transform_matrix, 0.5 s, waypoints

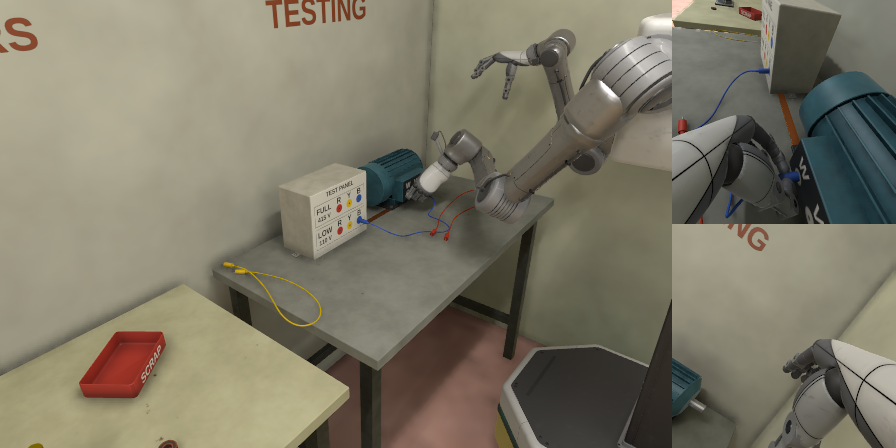R 598 -291 356, 47 0 -88, 88 0 47, 104, tips 9 -10 133, 25 112 135, 7 113 135, -11 113 131. L 685 7 46, 63 -21 -74, 5 -95 32, 0, tips 18 -39 122, 21 -61 123, 7 -49 68, -11 -46 61. Base. Camera -112 1195 649, 62 -64 -45, -73 -68 -4
right matrix: -0.004 0.880 0.474 0.598 1.000 0.002 0.005 -0.291 0.003 0.474 -0.880 0.356; gripper: 0.104; thumb: 0.009 -0.010 0.133; index: 0.025 0.112 0.135; middle: 0.007 0.113 0.135; ring: -0.011 0.113 0.131
left matrix: 0.771 0.049 0.635 0.685 0.237 -0.947 -0.215 0.007 0.591 0.316 -0.742 0.046; gripper: 0.000; thumb: 0.018 -0.039 0.122; index: 0.021 -0.061 0.123; middle: 0.007 -0.049 0.068; ring: -0.011 -0.046 0.061
base: 0.000 0.000 0.000

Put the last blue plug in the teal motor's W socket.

right matrix: -0.004 0.881 0.474 0.598 1.000 0.002 0.004 -0.291 0.003 0.474 -0.881 0.356
left matrix: 0.771 0.048 0.635 0.689 0.237 -0.947 -0.216 0.007 0.591 0.317 -0.742 0.046; thumb: 0.021 -0.059 0.113; index: 0.023 -0.041 0.112; middle: 0.008 -0.049 0.068; ring: -0.011 -0.046 0.060
